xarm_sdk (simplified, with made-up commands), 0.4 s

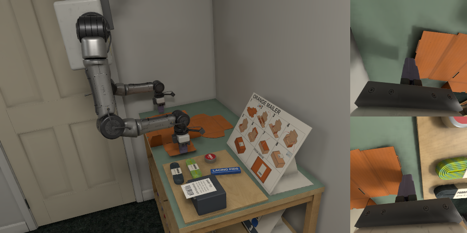R 343 -235 41, 0 0 -100, 0 -100 0, 0. L 338 323 40, 0 0 -100, 1 -100 0, 0. Base. Camera 106 -1311 727, 18 89 -41, 97 -24 -10
right.set_servo_cartesian([342.6, -235.3, 40.6, -179.9, 0.0, 0.2])
right.set_gripper_position(0)
left.set_servo_cartesian([338.2, 322.8, 40.0, 180.0, 0.2, 0.5])
left.set_gripper_position(0)
base.move(0.0, 0.0, 0.0)

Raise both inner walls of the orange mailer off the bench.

right.set_servo_cartesian([342.4, -225.8, 28.2, -179.8, -0.1, 0.2])
right.set_gripper_position(2)
left.set_servo_cartesian([338.0, 313.1, 27.4, 179.9, 0.1, 0.5])
base.move(0.1, 0.0, 0.0)
